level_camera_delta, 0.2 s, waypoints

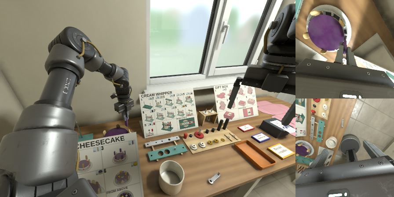R 306 189 275, 0 100 0, 77 0 -64, 110. L -139 461 594, 0 100 0, 69 0 73, 11. Base. Camera 1357, 0 47 88, 100 0 0

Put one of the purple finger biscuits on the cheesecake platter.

R500500500 L500505500500500500499 B500500500
